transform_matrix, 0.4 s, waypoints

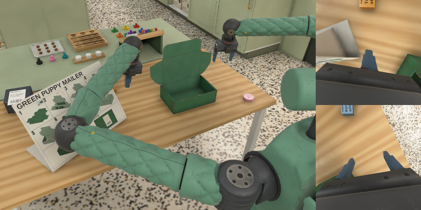R 828 -267 125, 22 -6 -97, -30 -95 -1, 85. L 816 302 126, 6 17 -98, -5 -98 -17, 0. Base. Camera -271 667 910, 70 -34 -62, -44 -90 0
right matrix: 0.929 -0.299 0.218 0.828 -0.293 -0.954 -0.060 -0.267 0.226 -0.008 -0.974 0.125; gripper: 0.085
left matrix: 0.997 -0.049 0.061 0.816 -0.059 -0.984 0.167 0.302 0.052 -0.170 -0.984 0.126; gripper: 0.000
base: 0.000 0.000 0.000

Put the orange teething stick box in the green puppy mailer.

right matrix: 0.886 -0.428 0.177 0.955 -0.422 -0.904 -0.077 -0.278 0.192 -0.007 -0.981 0.118
left matrix: 0.992 -0.104 0.074 0.929 -0.127 -0.815 0.565 0.333 0.002 -0.570 -0.822 0.089
